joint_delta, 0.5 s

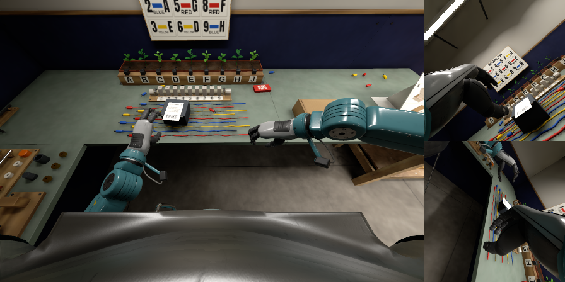R joints 74 70 -90 135 65 -41 -4, 353 -170 154, 21 0 -98, 33 94 7, 31, tips 15 24 124, 21 70 126, 4 70 125. L joints -19 26 -19 137 -47 -32 59, 409 190 181, 81 -7 -58, -58 5 -81, 57, tips 15 -11 125, 21 -83 126, 4 -83 125. Torso joints 472. Base. Head 0 57. Camera 95 1 565, 54 0 -84, 0 -100 0

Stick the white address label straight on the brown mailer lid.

R500500500500501500499501t500500501i500500500m500500500 L553406542319415643566500t500500500i500500499m500500500 B500500500
